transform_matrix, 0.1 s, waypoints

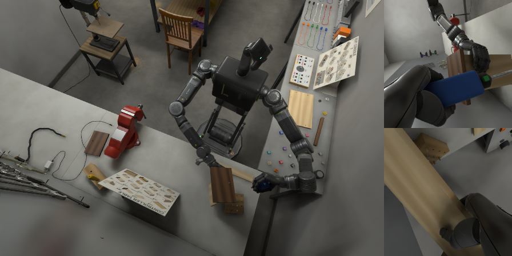R 594 198 237, 81 55 21, -39 77 -51, 8, tips 16 39 124, 20 64 125, 4 61 124, -13 57 120, -27 59 109. L 548 344 389, 79 -31 -54, 34 94 -4, 4, tips 14 -35 122, 20 -62 123, 4 -47 122, -12 -55 120, -28 -57 109. Base. Camera 799 133 1380, -35 -21 -91, -50 87 -1
right matrix: 0.437 -0.392 0.810 0.594 -0.331 0.767 0.550 0.198 -0.836 -0.508 0.206 0.237; gripper: 0.008; thumb: 0.016 0.039 0.124; index: 0.020 0.064 0.125; middle: 0.004 0.061 0.124; ring: -0.013 0.057 0.120; little: -0.027 0.059 0.109
left matrix: -0.515 0.341 0.786 0.548 0.152 0.939 -0.308 0.344 -0.844 -0.039 -0.535 0.389; gripper: 0.004; thumb: 0.014 -0.035 0.122; index: 0.020 -0.062 0.123; middle: 0.004 -0.047 0.122; ring: -0.012 -0.055 0.120; little: -0.028 -0.057 0.109
base: 0.000 0.000 0.000

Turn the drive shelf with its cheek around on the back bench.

right matrix: 0.621 -0.238 0.747 0.594 -0.474 0.645 0.599 0.190 -0.624 -0.726 0.288 0.248; gripper: 0.000; thumb: 0.015 0.078 0.101; index: 0.020 0.040 0.115; middle: 0.005 0.048 0.119; ring: -0.012 0.051 0.118
left matrix: -0.517 0.341 0.785 0.547 0.153 0.939 -0.308 0.344 -0.842 -0.039 -0.538 0.389; gripper: 0.000; thumb: 0.016 -0.068 0.105; index: 0.020 -0.046 0.119; middle: 0.004 -0.044 0.120; ring: -0.012 -0.053 0.120
base: -0.001 0.000 0.001
